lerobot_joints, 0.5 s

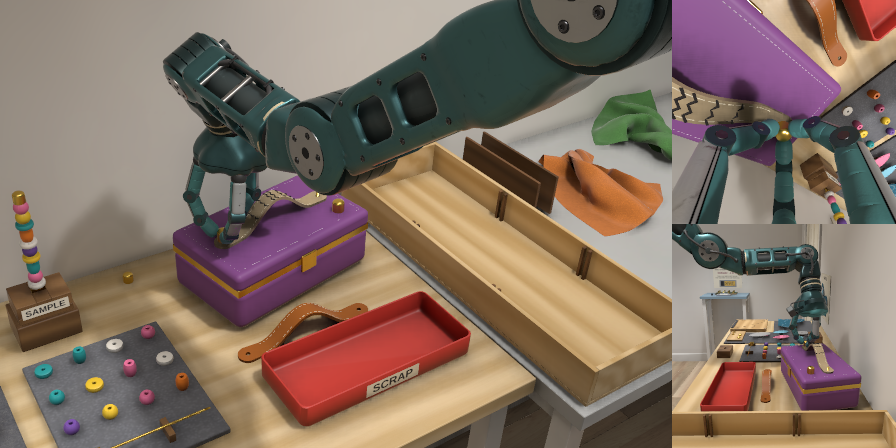R joints 12 43 50 -29 -87 -102, 589 -134 119, -1 19 -98, -1 98 19, 12, tips 0 -15 152, 12 7 151, -12 7 151. Torso joints 770. Base. Camera -95 508 754, 51 -66 -56, -78 -63 3
{"j1.pos": 11.9, "j2.pos": 43.0, "j3.pos": 50.3, "j4.pos": -28.6, "j5.pos": -87.1, "j6.pos": -102.4, "grip.pos": 8, "thumb_x.pos": 0.0, "thumb_y.pos": -14.7, "thumb_z.pos": 151.6, "index_x.pos": 12.4, "index_y.pos": 7.1, "index_z.pos": 151.1, "middle_x.pos": -12.4, "middle_y.pos": 7.2, "middle_z.pos": 150.9, "t1.pos": 770.2, "forward.pos": 0.0, "left.pos": 0.0, "turn_left.pos": 0.0}

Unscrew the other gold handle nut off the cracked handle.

{"j1.pos": 9.7, "j2.pos": 41.7, "j3.pos": 52.2, "j4.pos": -33.5, "j5.pos": -87.8, "j6.pos": -100.6, "grip.pos": 14, "thumb_x.pos": 0.0, "thumb_y.pos": -19.3, "thumb_z.pos": 151.6, "index_x.pos": 17.0, "index_y.pos": 10.1, "index_z.pos": 151.3, "middle_x.pos": -16.1, "middle_y.pos": 9.1, "middle_z.pos": 151.2, "t1.pos": 770.2, "forward.pos": 0.1, "left.pos": 0.0, "turn_left.pos": 0.0}
